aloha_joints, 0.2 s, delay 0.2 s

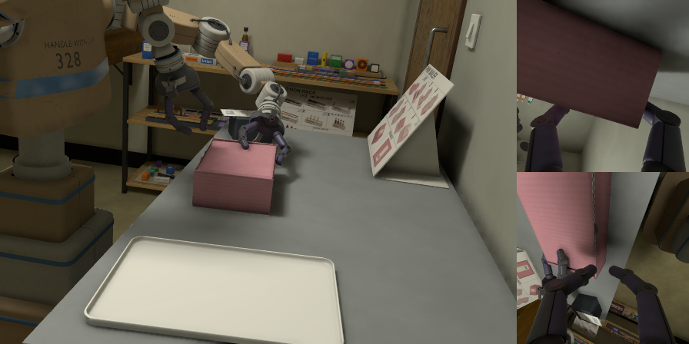R joints 120 -3 -103 113 -60 -5 20, 353 32 899, 31 28 -91, -94 -7 -35, 18, tips 0 -17 146, 0 17 146. L joints 82 33 -109 70 -3 43 1, 506 73 849, 8 -93 -35, 91 21 -36, 69, tips 0 43 146, 0 -43 146. Torso joints 406. Base. Camera 641 -1088 1212, -11 94 -33, 98 15 10
[1.423, 0.584, -1.900, 1.230, -0.044, 0.746, 0.014, 0.55, 0.000, 0.043, 0.146, 0.000, -0.043, 0.146, 2.095, -0.044, -1.794, 1.976, -1.046, -0.088, 0.357, 0.14, 0.000, -0.017, 0.146, 0.000, 0.017, 0.146, 0.406, 0.000, 0.000, 0.000]

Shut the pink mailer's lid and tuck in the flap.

[1.454, 0.577, -1.891, 1.215, -0.077, 0.758, 0.048, 0.40, 0.000, 0.032, 0.146, 0.000, -0.032, 0.147, 2.052, 0.100, -1.812, 1.925, -0.984, -0.011, 0.185, 0.08, 0.000, -0.012, 0.144, 0.000, 0.009, 0.144, 0.406, 0.000, 0.000, 0.000]
